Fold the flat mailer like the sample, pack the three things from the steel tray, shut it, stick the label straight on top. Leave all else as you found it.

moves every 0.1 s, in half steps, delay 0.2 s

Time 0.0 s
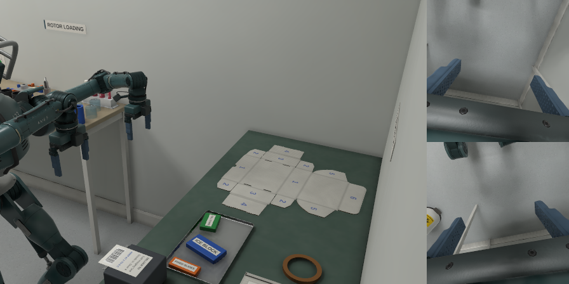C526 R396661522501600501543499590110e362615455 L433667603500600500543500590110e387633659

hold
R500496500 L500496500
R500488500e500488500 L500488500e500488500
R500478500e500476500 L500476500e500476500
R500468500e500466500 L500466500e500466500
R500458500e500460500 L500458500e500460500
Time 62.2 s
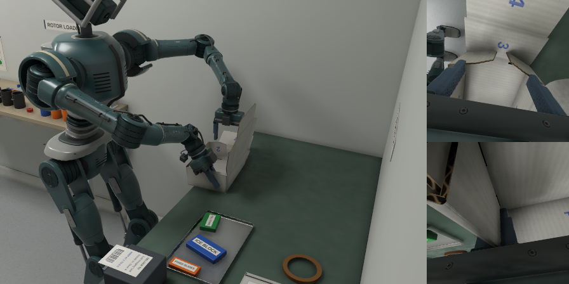C526 R513693552554582480535499594009e447619504 L522677611499600500594501465097e493595674

L502522499499496498496
L499518498
L497516497501500502493
L497518497502502499500
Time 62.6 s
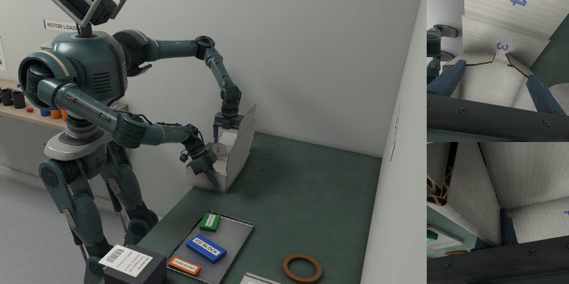C526 R513694552553582480536500593009e447619504 L522680610500600500594500467094e494596673

L498520499502502499494
L497522497501502502500
L499522496501502502492
L499524496
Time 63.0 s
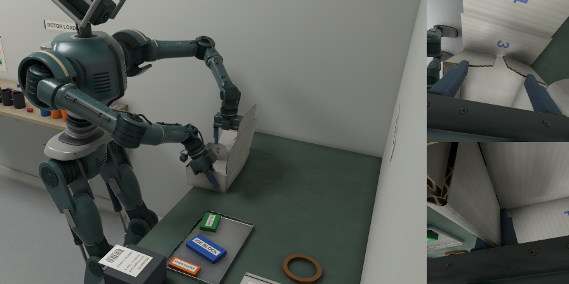C526 R513694552553582479536500593009e447619505 L521680609500600501594500466088e495596672

L498526499
hold
hold
hold
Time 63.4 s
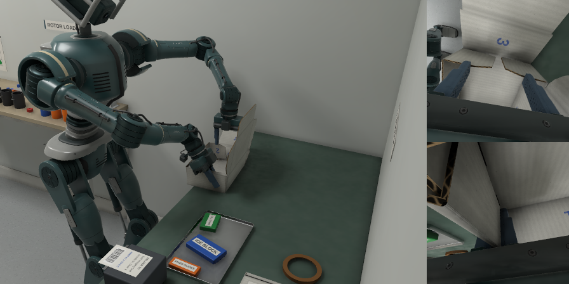C526 R513694552553582479536500593009e447619504 L521680608501600501594500465082e495597671

R502500501501498498506
hold
hold
hold
hold
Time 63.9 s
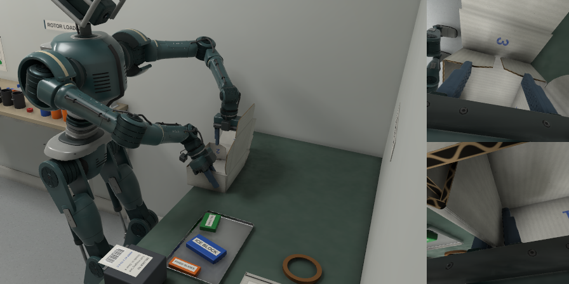C526 R513693552554582480535499594015e447619504 L521680608501600501594499465079e495597671

hold
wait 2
L499524502501502502496
hold
L499524502
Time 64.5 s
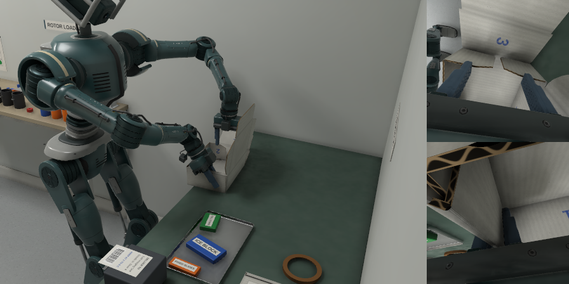C526 R513693552554582481535499594015e446619504 L522680608501600501594499465078e495597671

L501524502
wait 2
R502502499501500502485
hold
R500500500
